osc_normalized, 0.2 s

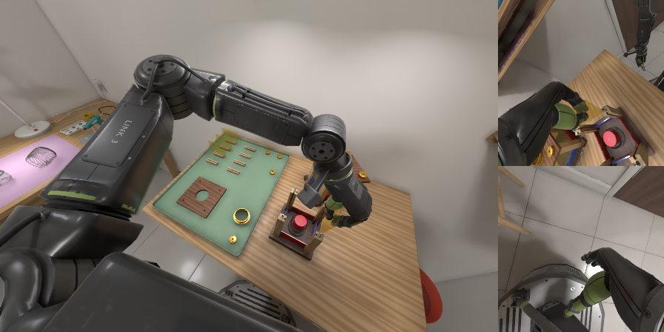R -63 -312 445, 37 52 -77, -37 -67 -64, 96, tips 15 -12 123, 21 106 124, 4 106 125, -13 107 122, -28 104 102. L 327 -110 1043, 9 6 -99, 22 97 8, 0, tips 16 -42 124, 23 -55 126, 7 -54 125, -10 -43 56, -22 -42 51. Base. Head 19 48. Camera 95 24 1424, 63 22 -74, 32 -95 0

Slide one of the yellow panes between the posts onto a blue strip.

[0.000, 0.000, 0.000, 0.000, 0.000, 0.000, -1.00, 0.000, 0.000, 0.000, 0.000, 0.000, 0.000, 0.000, 0.000, 0.000, 0.000, 0.000, 0.000, 0.000, 0.000, 0.000, 0.003, 0.006, -0.003, 0.000, 0.000, 0.000, 1.00, 0.000, 0.000, 0.000, 0.000, 0.000, 0.000, 0.000, 0.000, 0.000, 0.000, 0.000, 0.000, 0.000, 0.000, 0.000, 0.000, 0.000, 0.000, 0.000, 0.000]
